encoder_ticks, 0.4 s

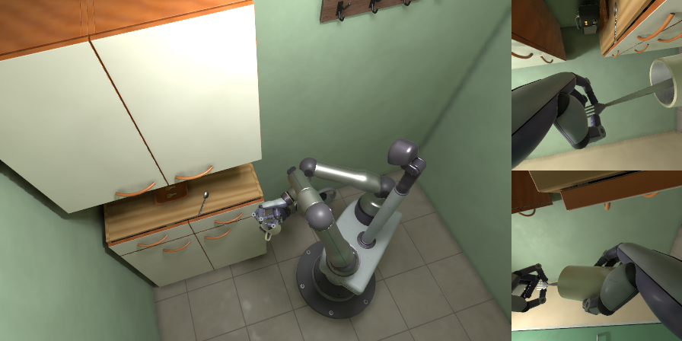R joints -22 84 112 -66 -98 118, 385 219 875, -40 61 68, 62 73 -29, 64, tips 17 13 137, 26 94 138, 5 93 138, -15 87 134. L joints -30 20 116 95 -96 -115, 373 304 1042, -23 84 -49, -93 -34 -14, 0, tips 16 -34 113, 25 -68 114, 5 -32 79, -11 -28 70. Camera 32 741 2414, 33 -41 -85, -82 -58 -4
1796,2999,3323,1295,934,3395,64,17,13,137,26,94,138,5,93,138,-15,87,134,1706,2281,3370,3134,956,734,0,16,-34,113,25,-68,114,5,-32,79,-11,-28,70

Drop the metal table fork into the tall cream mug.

1795,2999,3324,1296,933,3395,49,19,34,134,26,81,137,5,86,137,-16,86,134,1708,2363,3409,3147,971,856,0,19,-43,109,24,-57,107,5,-31,79,-11,-28,70
